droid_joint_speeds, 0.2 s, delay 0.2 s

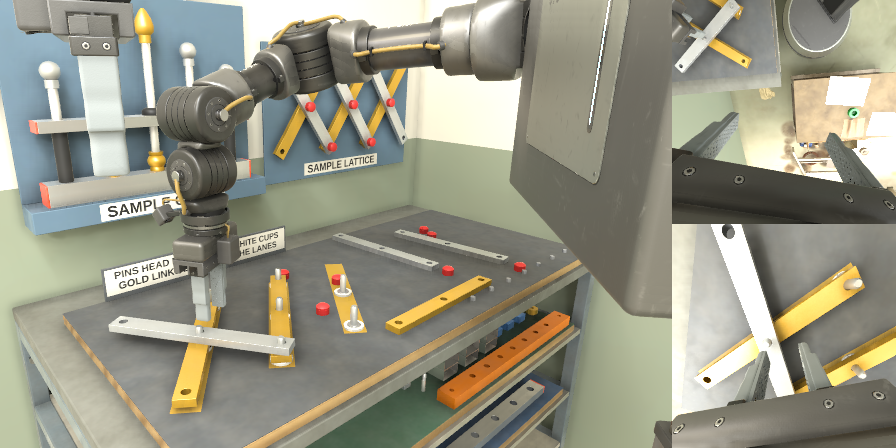R joints 87 24 -108 89 -70 -3 -18, 543 -200 85, 0 0 -100, -12 -99 0, 38. L joints 139 9 -130 107 -47 38 -142, 484 109 376, 0 0 -100, -54 84 0, 110. Torso joints 874. Camera 265 456 433, 13 -95 -30, -99 -14 1

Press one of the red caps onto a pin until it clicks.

[-0.01, 0.60, -0.02, 0.56, -0.01, -0.19, 0.26, 0.68, -0.01, 0.02, -0.01, 0.02, 0.01, -0.03, 0.00, 0.00, 0.009]
